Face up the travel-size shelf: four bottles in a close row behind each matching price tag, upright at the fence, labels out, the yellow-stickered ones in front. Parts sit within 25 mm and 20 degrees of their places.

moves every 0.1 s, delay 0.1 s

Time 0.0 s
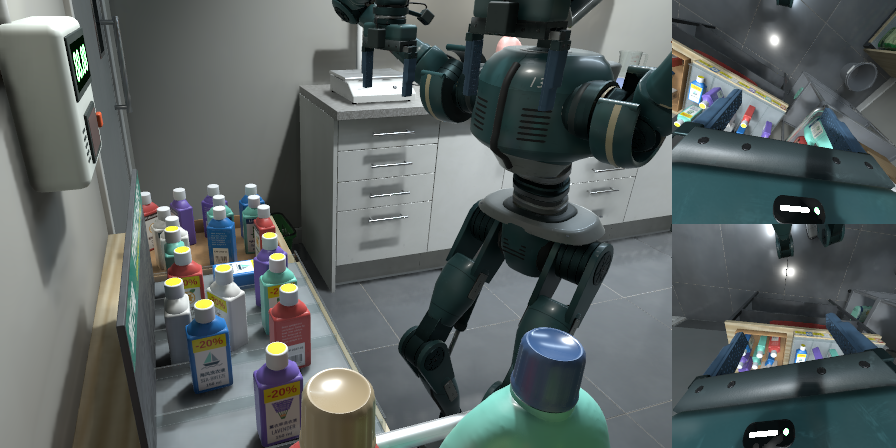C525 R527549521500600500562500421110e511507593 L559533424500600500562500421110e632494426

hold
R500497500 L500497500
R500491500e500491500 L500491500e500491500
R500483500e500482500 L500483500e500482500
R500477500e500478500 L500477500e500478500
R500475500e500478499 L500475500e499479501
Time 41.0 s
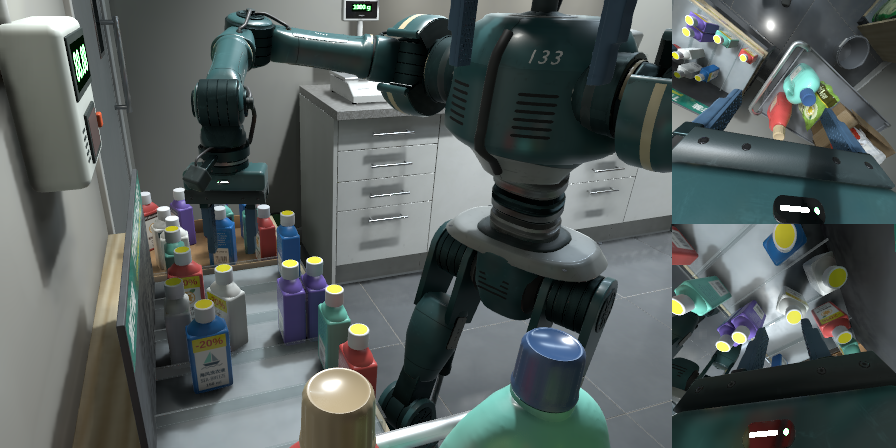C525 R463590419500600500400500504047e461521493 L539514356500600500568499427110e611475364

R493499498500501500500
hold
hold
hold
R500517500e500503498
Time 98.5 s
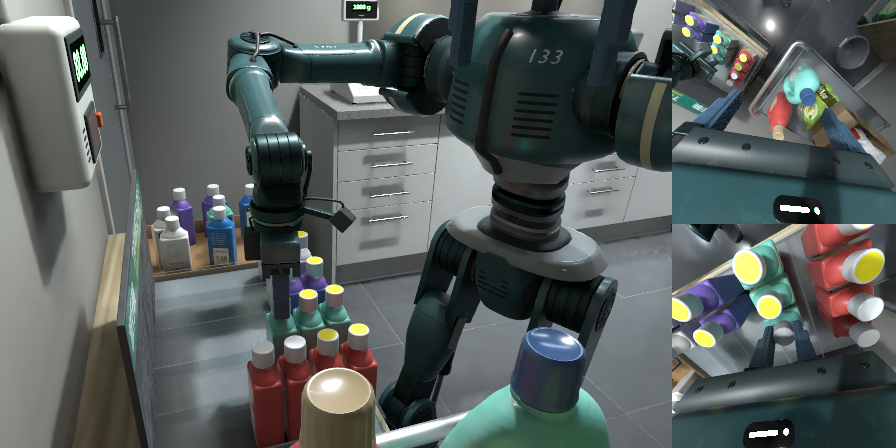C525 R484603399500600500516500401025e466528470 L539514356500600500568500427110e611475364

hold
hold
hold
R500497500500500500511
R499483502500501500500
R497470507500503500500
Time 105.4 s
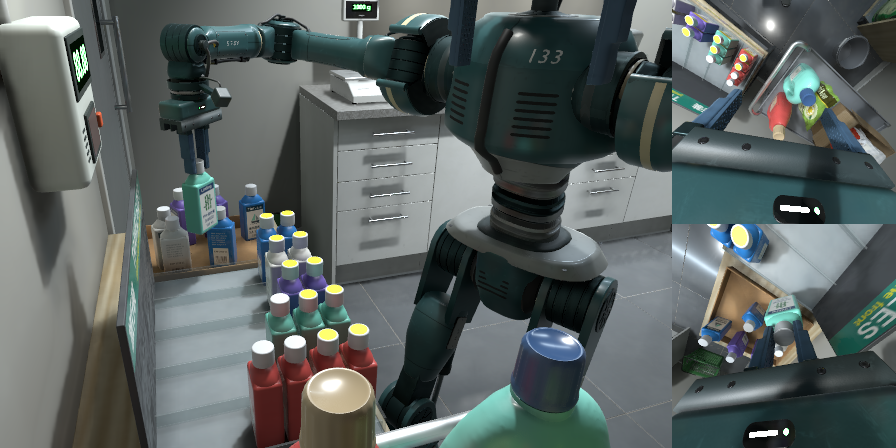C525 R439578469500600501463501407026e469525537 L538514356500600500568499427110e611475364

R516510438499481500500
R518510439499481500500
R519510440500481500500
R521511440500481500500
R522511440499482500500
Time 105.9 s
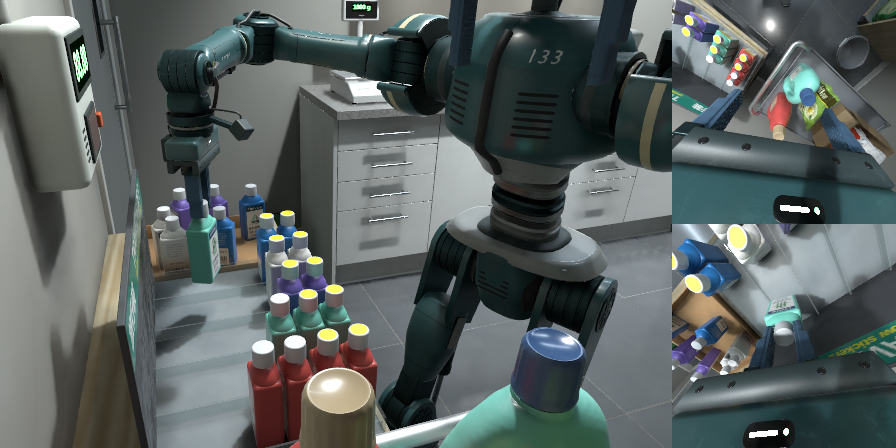C525 R449584435500600501498501400026e461522509 L538514356500600500568499427110e611475364

R524510441499482501500e503502444
R527510443499483501500e508501443
R531511447499488500500
R533514454500494500500
R528519471
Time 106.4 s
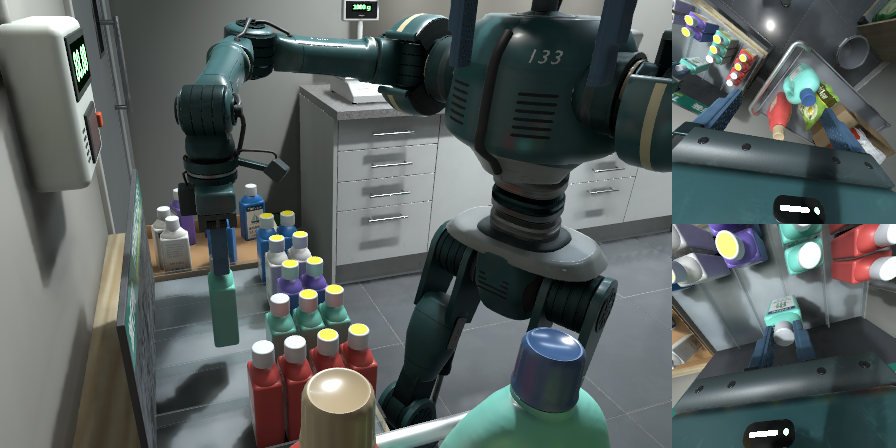C525 R462590406500600500528500404026e464525478 L539514356500600500568499427110e611475364

R521525487
R512523498
R506516501
R503508501
hold
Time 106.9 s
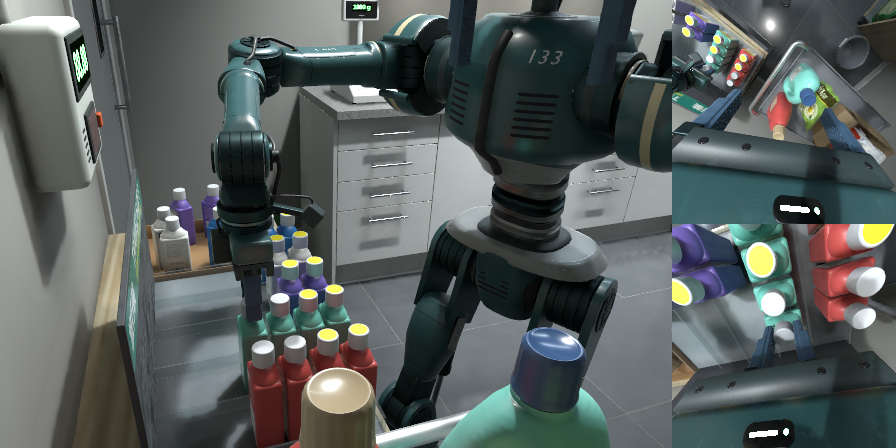C525 R474602396500600500531500405026e467530469 L538514356500600500568499427110e611475364

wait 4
R499499501
hold
hold
hold
R500500500500500500510
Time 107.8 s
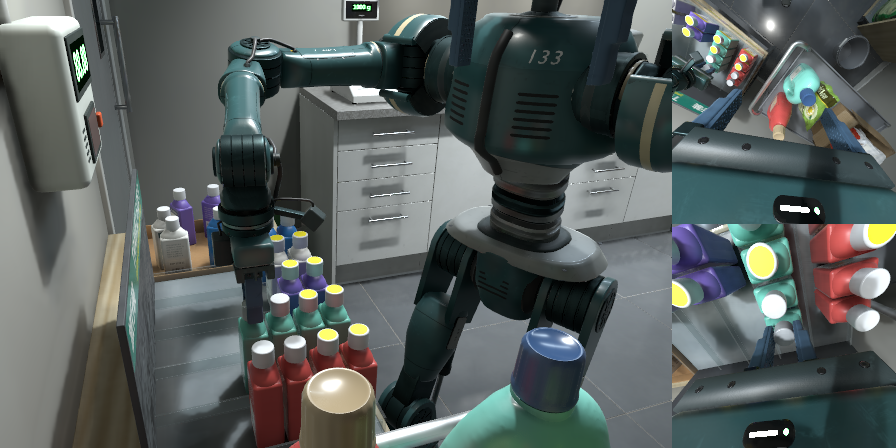C525 R475602396500600500531500405026e467530469 L539514356500600500568500427110e611475364

R500500500500500500509
hold
hold
R500491501500501500512
R500474503500502500500
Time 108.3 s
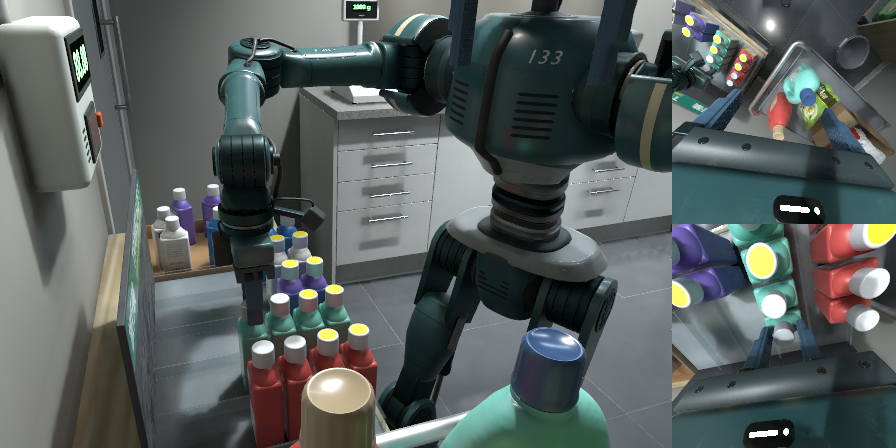C525 R474602396500600500530500405035e467530469 L539514356500600500568500427110e611475364

R496470514500508500500
R490480531500518500500
R485492545500524500500
R481498556500526500500e488494556
R481500561500527499500e492496560
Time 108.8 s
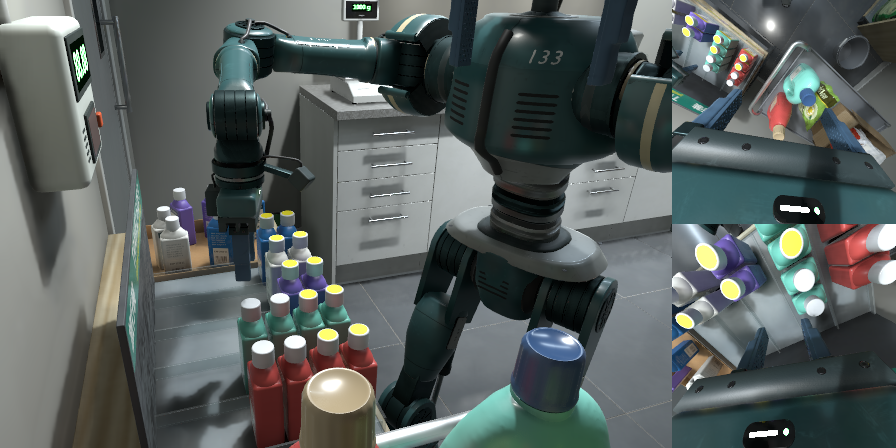C525 R469592411500600499502499400047e462525482 L538514356500600500568500427110e611475364

R481500562500527499500e497499561
R481500560501526500500e502502559
R480500561501527500500e508501560
R480501561500527499500
R481500562500526499500
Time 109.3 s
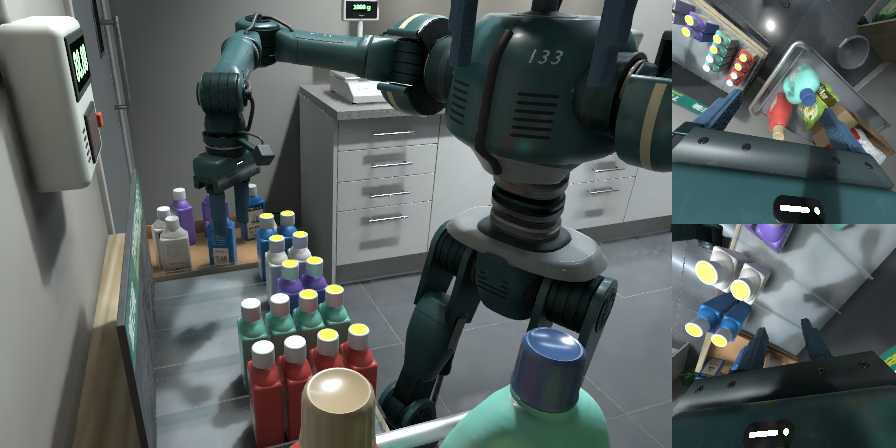C525 R458592445500600499452499412047e462524516 L539515356500600500568500427110e611475364

R481501561501526500500
R480503561501527500500
R480505561501527500500
R481506560501526500500
R481507560501526500500
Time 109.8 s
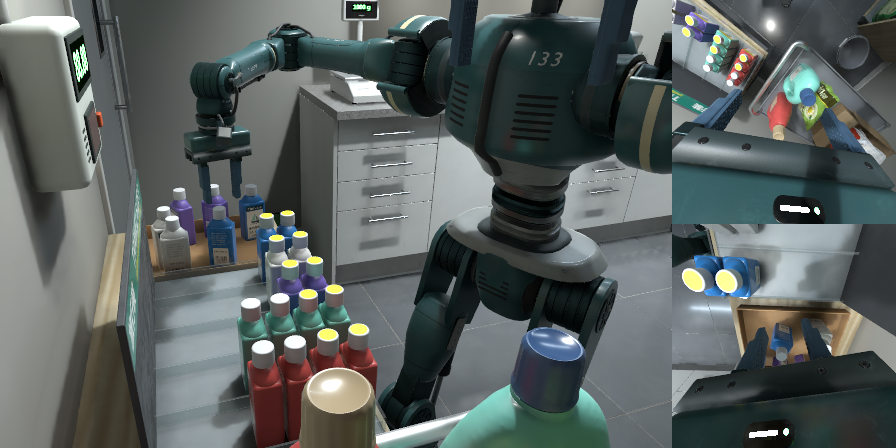C525 R447593478500600499415499447047e474530546 L539514356500600500568500427110e611475364

R481508560500526500500
R480508560500527500500
R480508560501526500500
R481508559501526500500
R482507556500526500500
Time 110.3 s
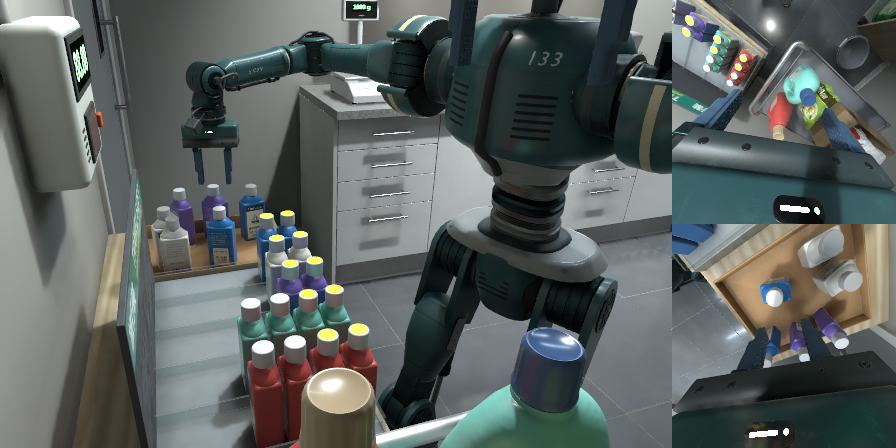C525 R436597511500600500400500495047e489535562 L539514356500600500568500427110e611475364

R485506547500525500500e513505508
R490505534501520500500
R492503522501513501500
R494502515501506501500
R497501509
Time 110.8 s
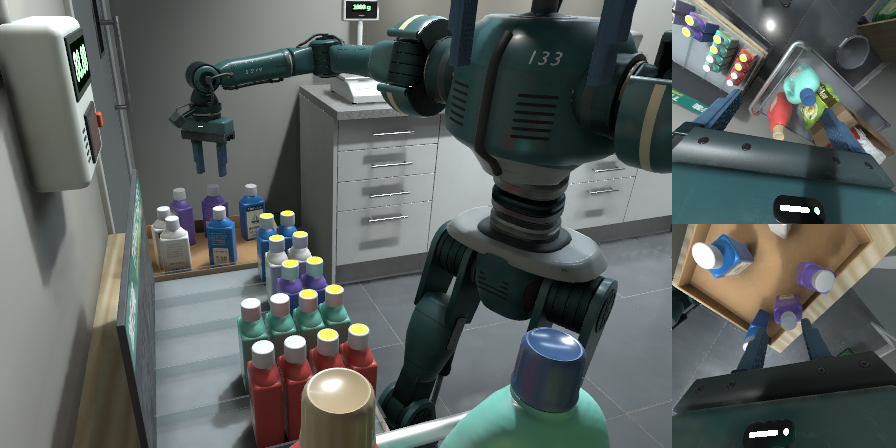C525 R429600532499600500405499531047e496537566 L539514356500600500568500427110e611475364

R499500504500500500500
hold
hold
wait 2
R500517500
R500532500500500500492
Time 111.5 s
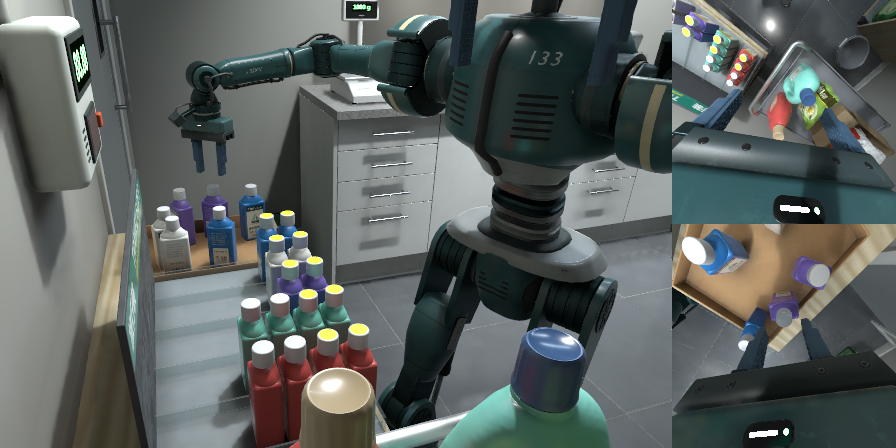C525 R428600533499600500405499532047e496537566 L539514356500600500568500427110e611475364

R500530500
R500520500
R500510500
R500503500
hold
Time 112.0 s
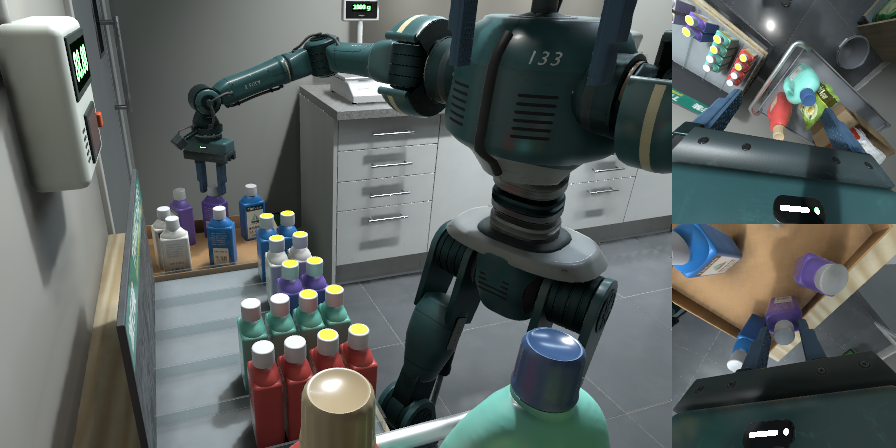C525 R428612533500600500405500532039e494536565 L539514356500600500568500427110e611475364

R500500500500500500478
hold
hold
hold
R500496500
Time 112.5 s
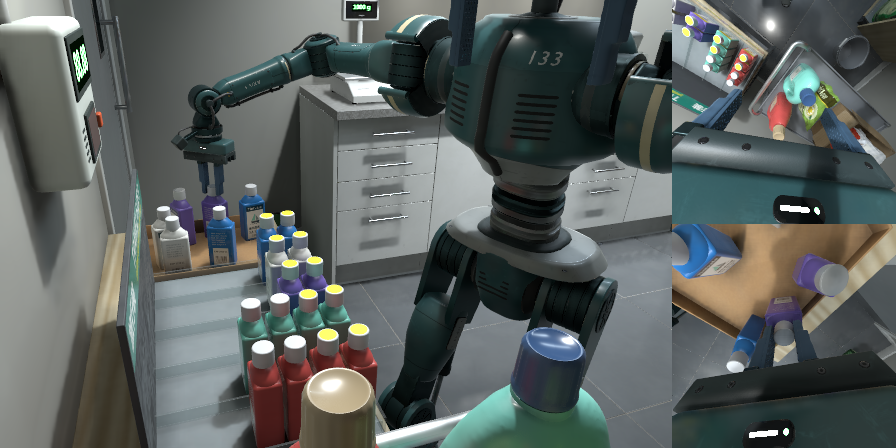C525 R428612533500600500405500532026e494536565 L539514356500600500568500427110e611475364

R500476500
R500458500e509504505
R501468500
R500489500
hold
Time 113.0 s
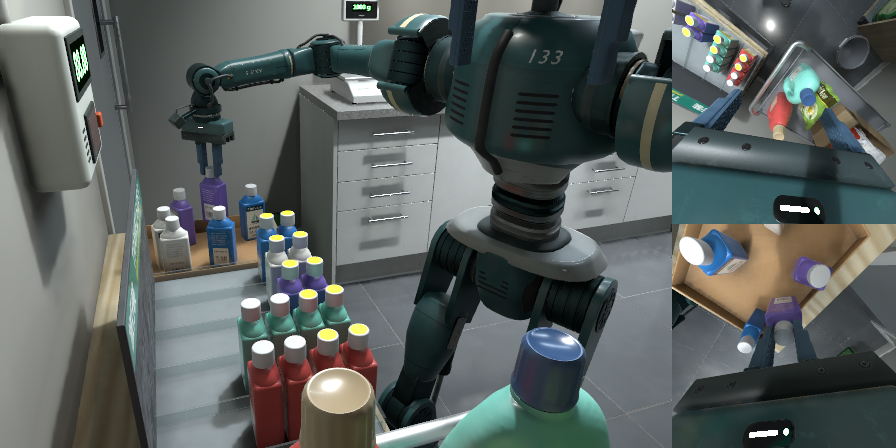C525 R428600533499600500405499532026e496537566 L539514356500600500568500427110e611475364

hold
hold
hold
R500499499
hold
hold
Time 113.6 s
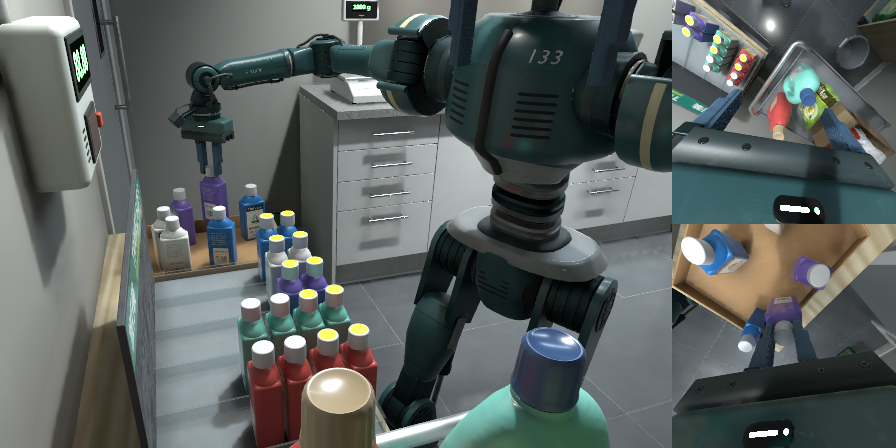C525 R428600533499600500405499532026e496537566 L539514356500600500568499427110e611475364

hold
R501479494500503500500
R501459487500507500500
R503451476500510500500
R505454466500511500500
R507464454500511500500
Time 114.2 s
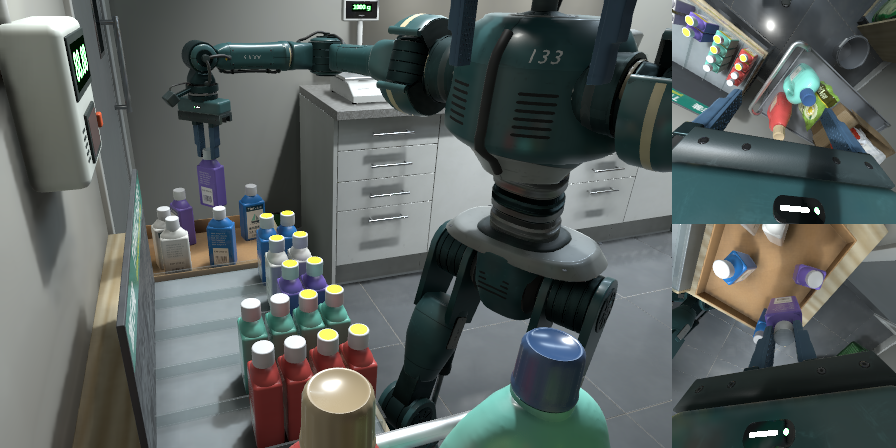C525 R429586527499600500409499540026e494536565 L539514356500600500568499427110e611475364

R510476444500512500500
R513487439500512500500
R515495438500512500500
R516501438500512499500
R517504438499512499500e476489471
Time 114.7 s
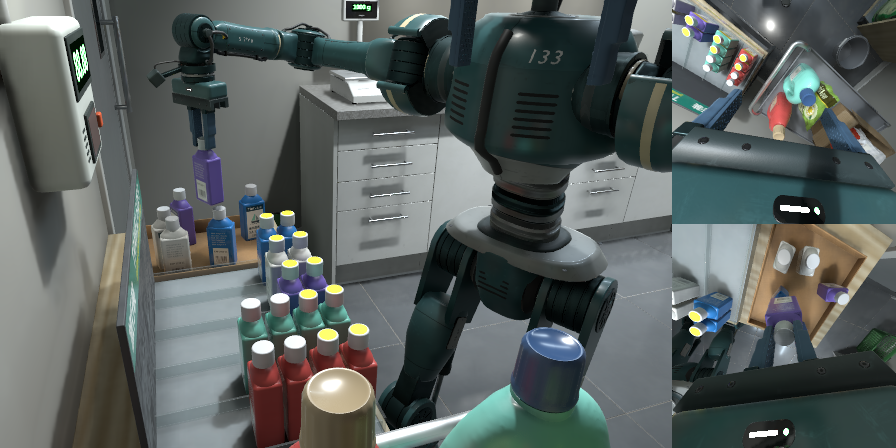C525 R435574497499600501420499560026e482531555 L539514356500600500568499427110e611475364

R519508439499512500500e477487469
R520511440500512501500
R520513441500512500500
R521514441499512500500
R522514441499512500500
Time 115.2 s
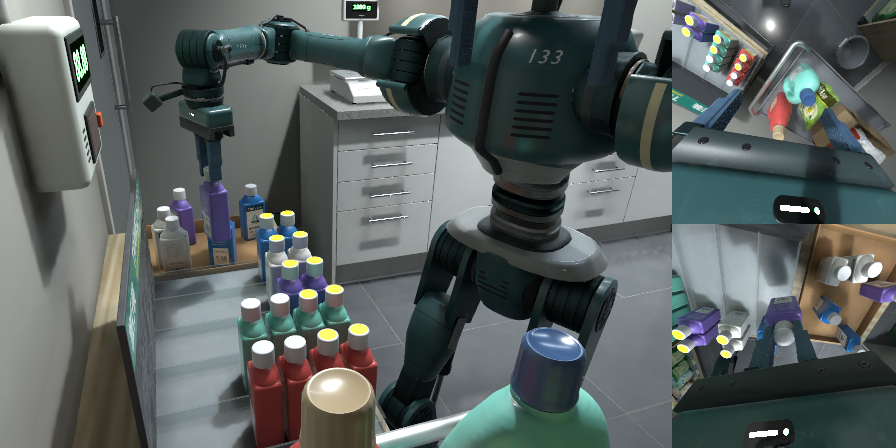C525 R447580464500600501435499576026e469526536 L539514356500600500568499427110e611475364

R523514442500512500500
R525515443500512500500e487497447
R527515445499511500500e492497448
R531515448499507500500
R533516455500503500500
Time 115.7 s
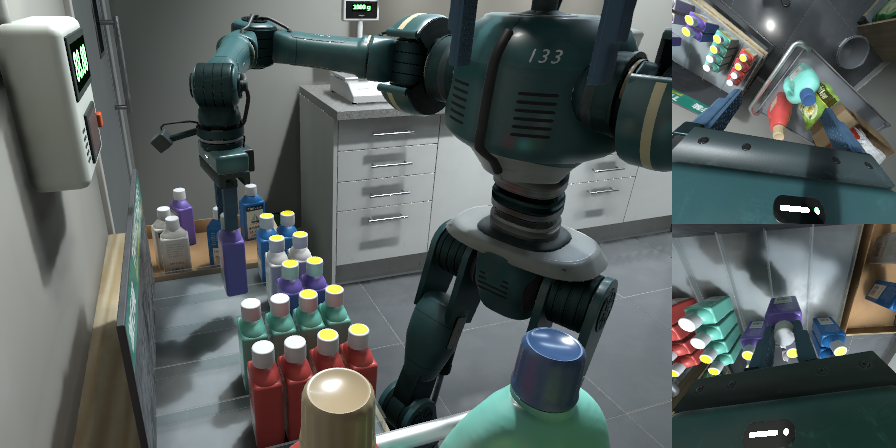C525 R461588433500600500453500589026e461524508 L538514356500600500568499427110e611475364

R529521471
R521526488
R512524498499500500500
R506517501
R503508501
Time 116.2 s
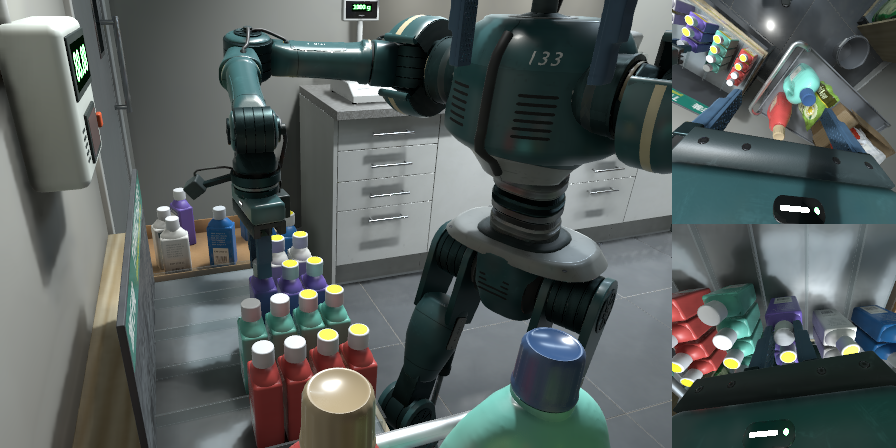C525 R474600419500600500456500590026e460529492 L538514356500600500568499427110e611475364

hold
hold
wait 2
R499501501500500500510
R500501501500500500509
hold
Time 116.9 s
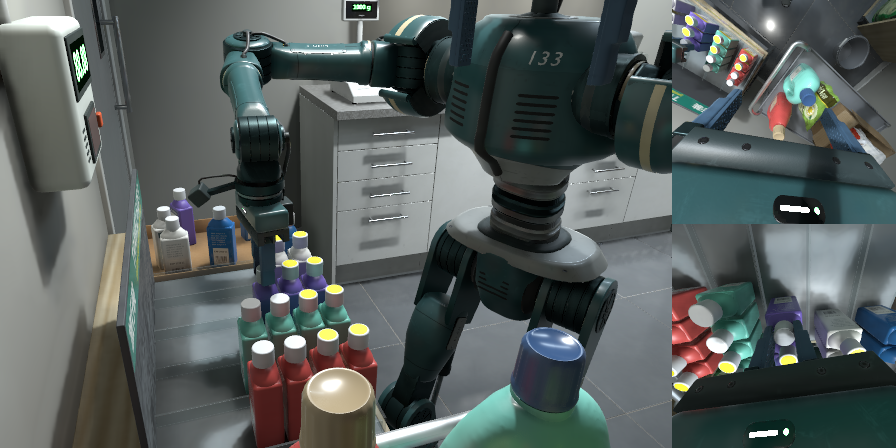C525 R475602420500600499456501590027e460530492 L539514356500600500568500427110e611475364

R500500500
R499497500500500500512
R499483501
R497469505
R490473517
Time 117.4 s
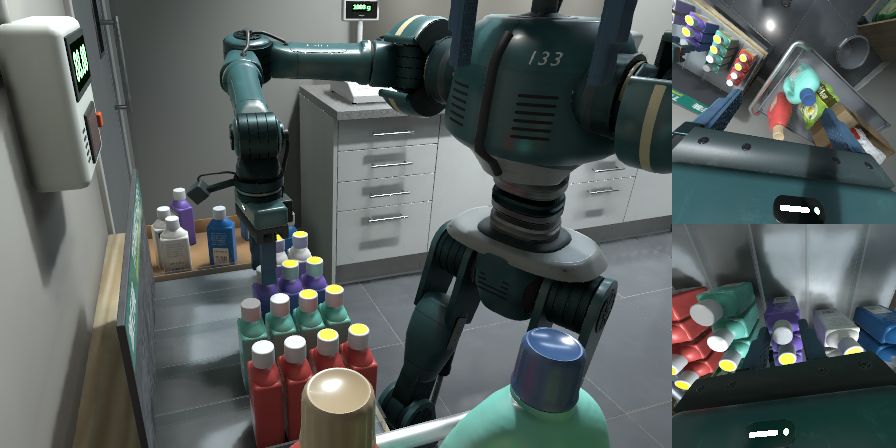C525 R475600420500600499456501590044e460529493 L538514356500600500568500427110e611475364

R482486532500499500500
R474495544e502496545
R470499550501498500500
R470501552
R469502552500499500500
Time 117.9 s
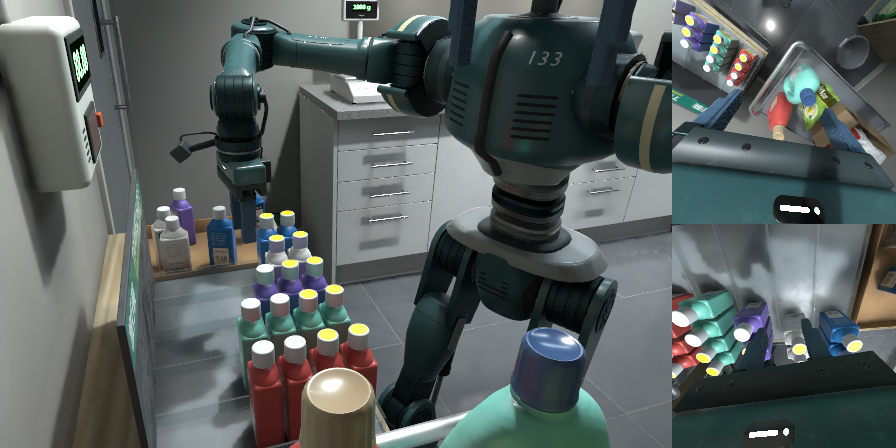C525 R464592438500600499454500589047e461525513 L538514356500600500568500427110e611475364

R469503552500498500500
R469505553
R469506553501499500500
R469506553501499500500e519503534
R470506552500498500500
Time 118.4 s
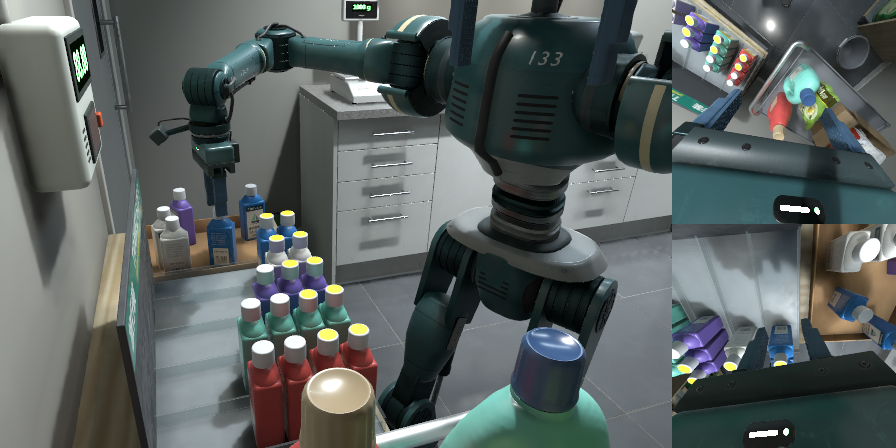C525 R446594467500600499452500588047e470530539 L539514356500600500568500427110e611475364

R469506551
R469506552500498500500
R469505552
R469506553501499501500
R470506552501498501500
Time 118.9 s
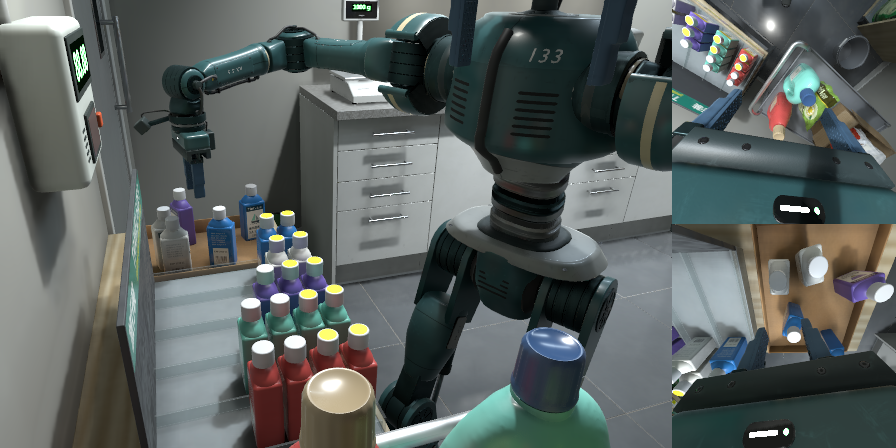C525 R430596493500600499449501586047e479532552 L539514356500600500568500427110e611475364

R471505550
R473504545500498500500
R479503534
R486503523
R491502515
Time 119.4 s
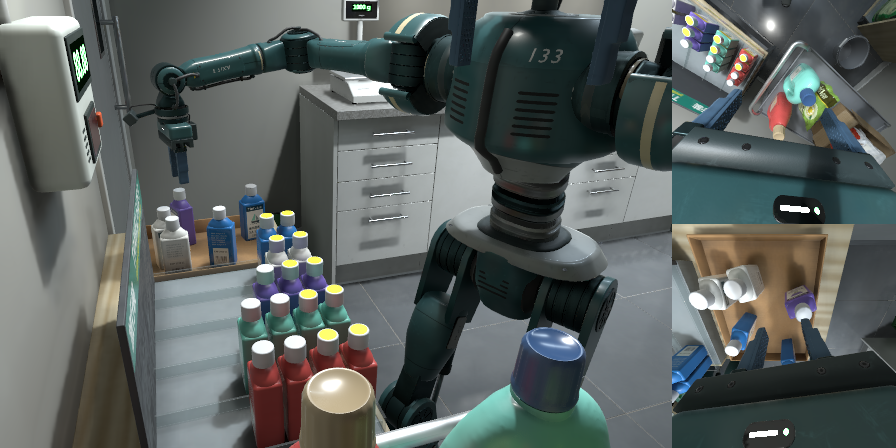C525 R413599521500600500447501584047e480532553 L538514356500600500568500427110e611475364

R493501510
R496500505
hold
hold
R500517500
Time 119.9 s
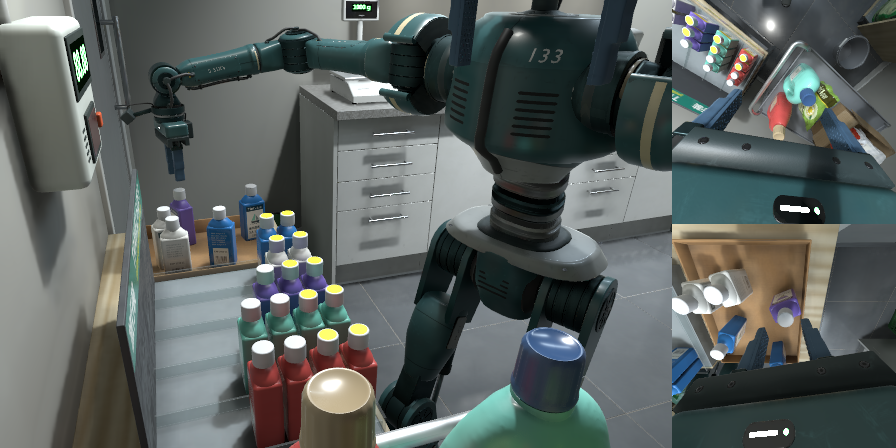C525 R410600526500600500446500584047e480532553 L539514356500600500568500427110e611475364

R500532500500500500492
R500531500
R500521500
R500510500
hold
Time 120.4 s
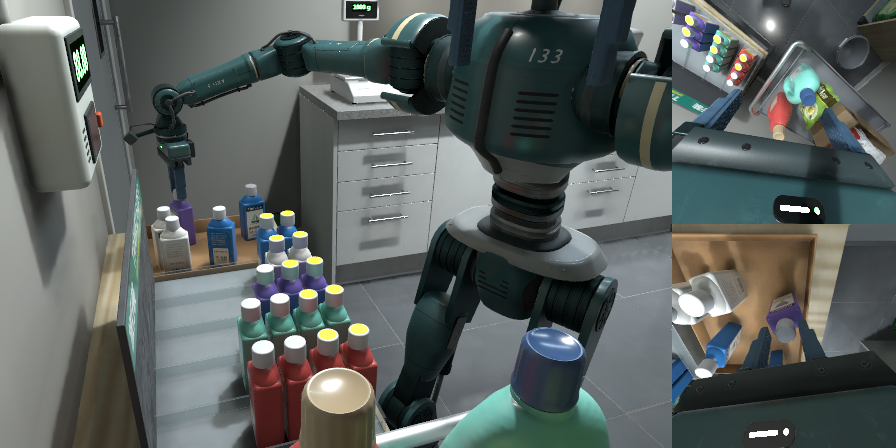C525 R410612526500600500446500584039e478534550 L538514356500600500568499427110e611475364

hold
R500500500500500501478
hold
hold
hold
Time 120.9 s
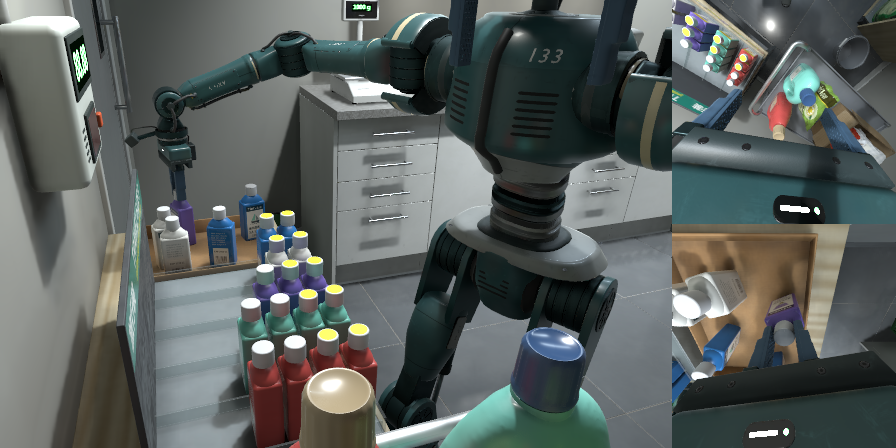C525 R410613526499600500446500584026e478534551 L539514356500600500568500427110e611475364

R500495500
R500476500
R500458500
R501468500
R500488500
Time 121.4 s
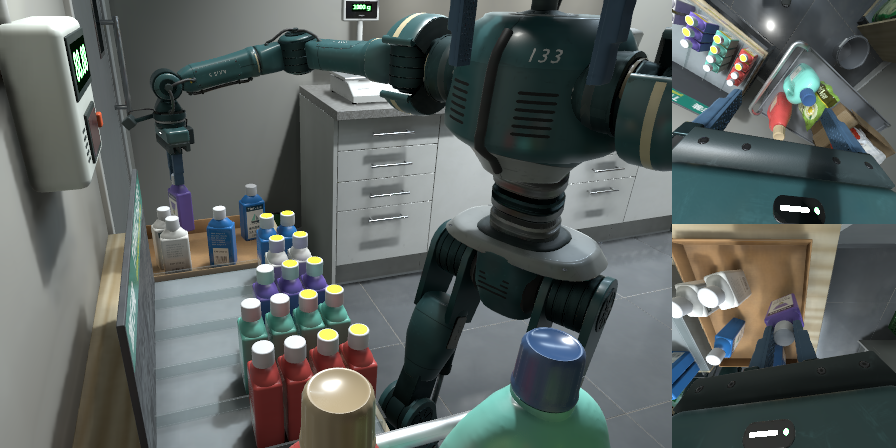C525 R410601526499600500446499584026e480533553 L539514356500600500568499427110e611475364

hold
hold
R505482491500488500500
R509462481500476500500
R512452474500467500500
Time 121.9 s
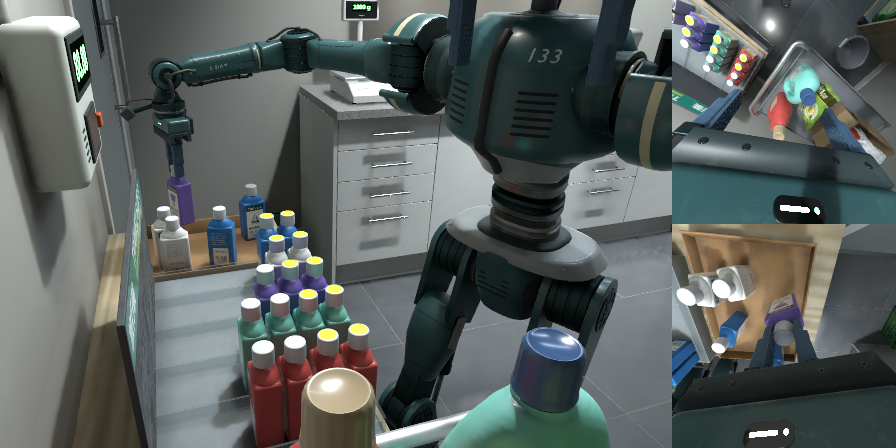C525 R411595523499600500436499577026e480532553 L538514356500600500568499427110e611475364

R515451469500461500500
R519460460500458500500
R522474452500459499500
R524487447500459500500
R526496444500458500500
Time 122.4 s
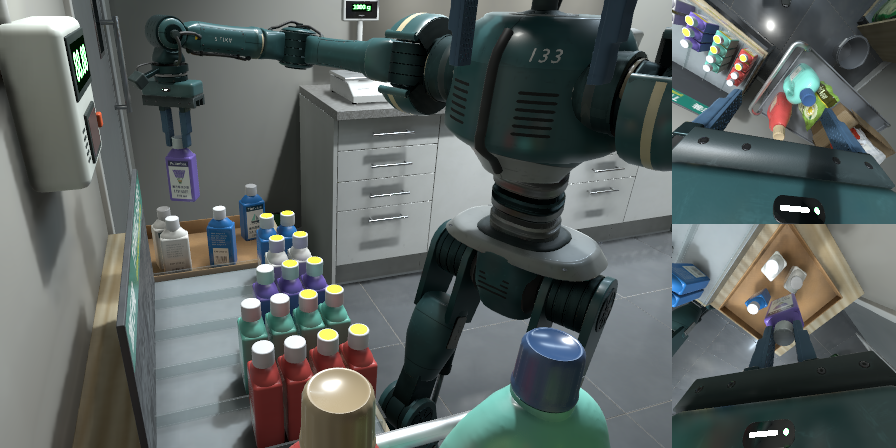C525 R421575502499600500401499513026e479530552 L539514356500600500568499427110e611475364

R527502443500458500500
R526504442500459500500e484495476
R526508443500459499500e483493473
R526512444500459499500e482496469
R526514444500458500500
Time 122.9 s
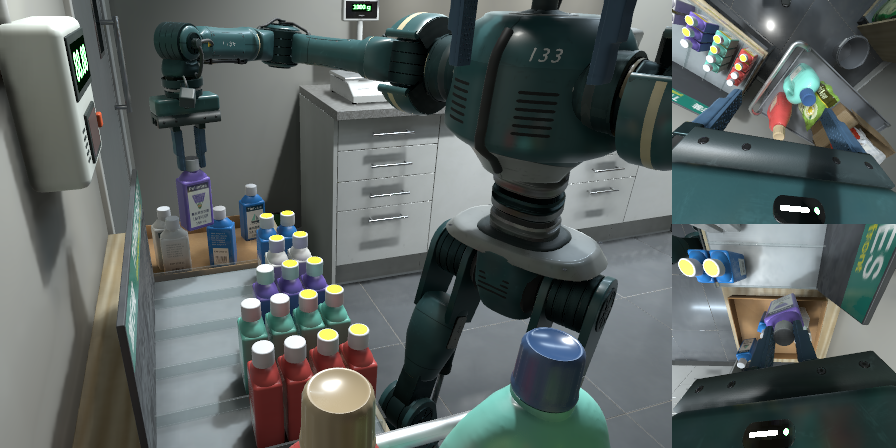C525 R437577471500600500421500438026e471528540 L539514356500600500568499427110e611474364

R526515444500458500500
R526514445499459500500
R526514444499459500500
R526514444500460500500
R525514445500464500500
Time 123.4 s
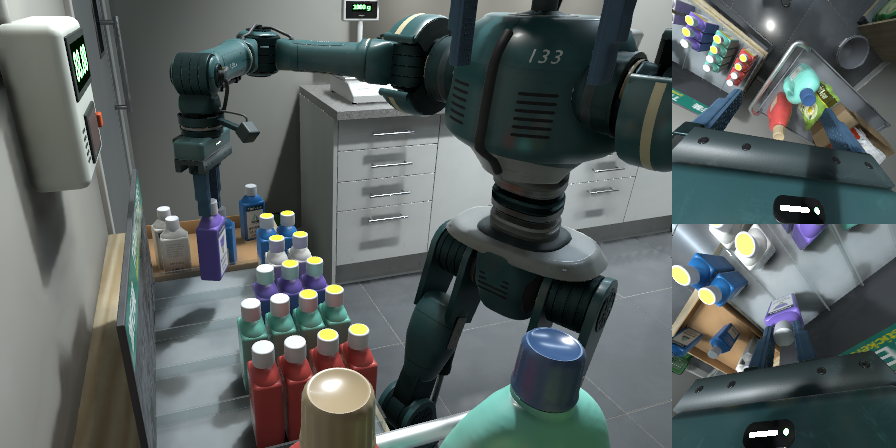C525 R452586440500600500490500401026e462529518 L538514356500600500568499427110e611475364

R525515447500476500500e496504450
R524517452499489500500e499504453
R520522467
R514527485500500500500
R508523496
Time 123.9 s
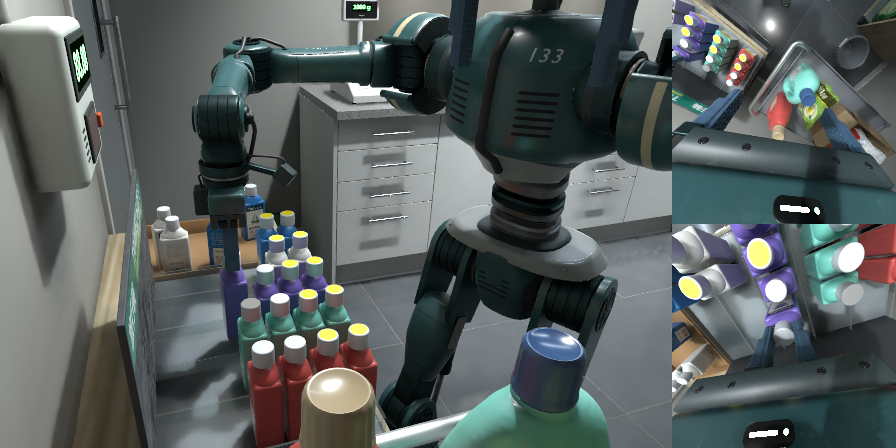C525 R464595417500600500521500402026e460533493 L539514356500600500568500427110e611474364

R505516500
R502507501
hold
R500500501
hold
R500501501500500500510
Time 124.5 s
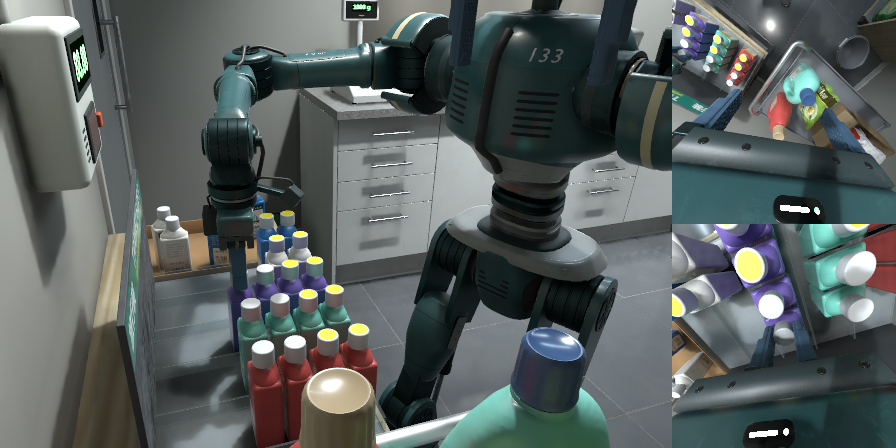C525 R466602416500600500520500402026e461536491 L539514356500600500568500427110e611474364

R500501501500500500509
hold
hold
R500497500500500500512
R500482502500501500500
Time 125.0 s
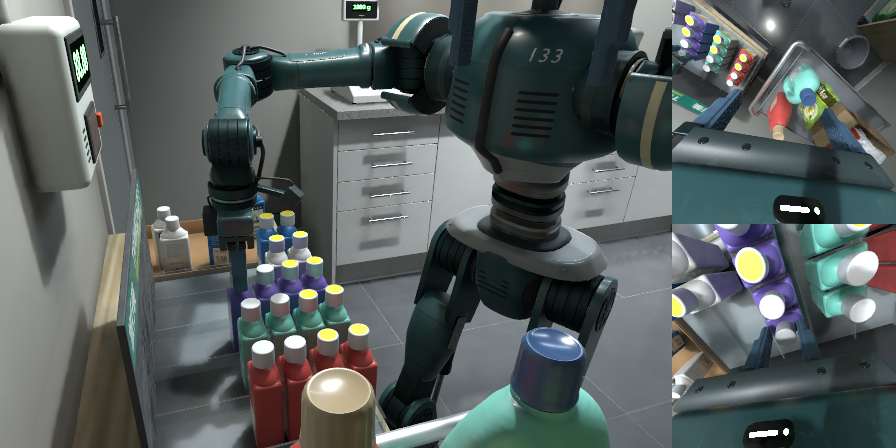C525 R467603417500600500520500402035e461536491 L539514356500600500568500427110e611474364

R498469506500504500500
R494474520500512500500
R488486536500521500500
R482496549500525500500
R478502556500526500500
